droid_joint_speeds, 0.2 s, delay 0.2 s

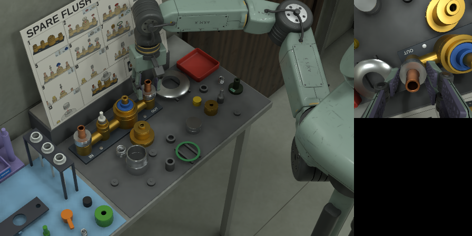R joints 43 104 -82 99 -74 96 -102, 722 74 78, 0 0 -100, 34 94 0, 43. Torso joints 570. Camera -95 815 1246, 45 -47 -76, -70 -72 4

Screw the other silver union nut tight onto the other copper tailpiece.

[0.02, 0.20, -0.17, 0.01, 0.17, -0.20, 2.19, 0.72, 0.000]
